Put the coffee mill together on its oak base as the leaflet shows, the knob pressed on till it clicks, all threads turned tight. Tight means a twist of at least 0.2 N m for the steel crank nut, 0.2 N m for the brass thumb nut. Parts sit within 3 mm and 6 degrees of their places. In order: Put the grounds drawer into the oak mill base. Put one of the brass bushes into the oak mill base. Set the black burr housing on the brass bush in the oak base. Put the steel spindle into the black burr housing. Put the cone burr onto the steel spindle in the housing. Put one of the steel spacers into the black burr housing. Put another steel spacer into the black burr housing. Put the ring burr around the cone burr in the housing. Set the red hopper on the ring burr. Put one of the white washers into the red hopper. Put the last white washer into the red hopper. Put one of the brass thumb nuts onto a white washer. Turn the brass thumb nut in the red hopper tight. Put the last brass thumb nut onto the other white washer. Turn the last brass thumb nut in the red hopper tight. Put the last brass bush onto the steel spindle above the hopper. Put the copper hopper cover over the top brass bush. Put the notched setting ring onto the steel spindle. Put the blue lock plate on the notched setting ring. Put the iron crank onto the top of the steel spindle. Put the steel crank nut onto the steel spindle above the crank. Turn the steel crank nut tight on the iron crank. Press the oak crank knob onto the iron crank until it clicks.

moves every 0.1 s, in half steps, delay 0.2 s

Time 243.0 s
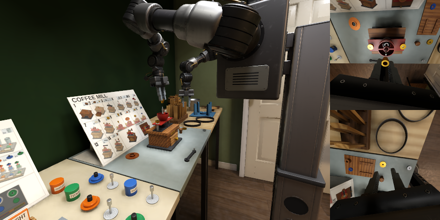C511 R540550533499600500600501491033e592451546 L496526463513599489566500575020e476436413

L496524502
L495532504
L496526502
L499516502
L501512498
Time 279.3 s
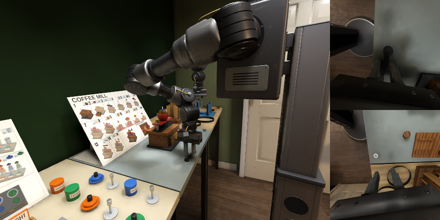C511 R560550519500600500404500527032e603451549 L526592420500600500416500554022e471497410

hold
hold
hold
L500470500
L498440503500498500500e497440521
L486422527e495420520
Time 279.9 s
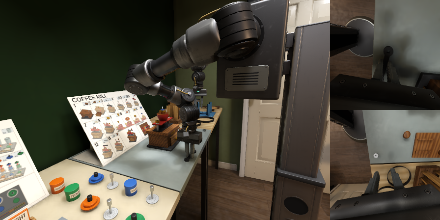C511 R560550519500600500404500527032e603451549 L526592420500600500416500554012e471497410

L474418555499496502500e490414513
L466416568500494500500e489410503
L464416572
L465416570500496500500
L466416568500496500500
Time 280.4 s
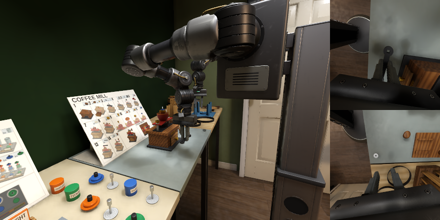C511 R560550519500600500404500527032e603451549 L521571431500600500414500551012e469478414

L468416569500494500500
L468418569
L468418569500496500500e515428502
L465416570502494501500e527408505
L465416570e533416508
